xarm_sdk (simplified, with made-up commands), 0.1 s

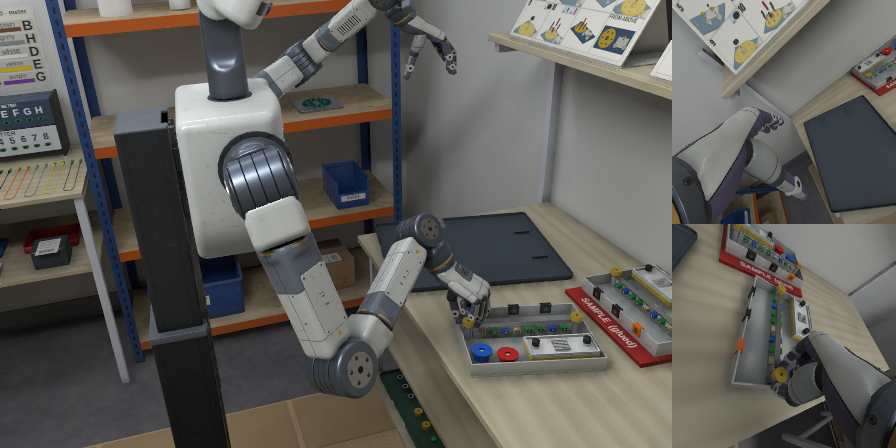R 467 -149 51, -1 -1 -100, 83 -56 -1, 13, tips 16 27 124, 15 65 125, 6 45 69, -10 42 62, -21 40 56. L 551 297 464, 0 0 -100, -100 0 0, 96, tips 15 12 123, 21 -106 124, 4 -106 125, -13 -107 122, -28 -104 102. Base. Camera -8 -1138 814, 19 88 -44, 97 -23 -6
right.set_servo_cartesian([467.5, -149.4, 50.9, -179.7, 0.8, 55.9])
right.set_gripper_position(113)
right.move_thumb(16.3, 27.1, 124.3)
right.move_index(15.3, 64.9, 125.5)
right.move_middle(6.5, 44.8, 69.5)
right.move_ring(-9.9, 41.6, 62.0)
right.move_little(-21.1, 40.4, 56.1)
left.set_servo_cartesian([551.3, 296.8, 464.2, 180.0, 0.0, -90.0])
left.set_gripper_position(850)
left.move_thumb(15.1, 12.0, 123.1)
left.move_index(21.1, -105.7, 124.2)
left.move_middle(4.0, -106.2, 125.3)
left.move_ring(-12.5, -106.9, 121.5)
left.move_little(-28.1, -104.4, 102.2)
base.move(0.0, 0.0, 0.0)

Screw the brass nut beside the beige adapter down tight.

right.set_servo_cartesian([467.6, -149.4, 50.9, -179.7, 0.8, 55.8])
right.set_gripper_position(144)
right.move_thumb(10.3, 25.6, 124.3)
right.move_index(20.8, 66.4, 125.5)
right.move_middle(6.4, 44.8, 68.6)
right.move_ring(-9.9, 41.6, 61.7)
right.move_little(-21.1, 40.5, 55.7)
left.set_servo_cartesian([551.4, 296.8, 464.1, 179.9, 0.0, -90.0])
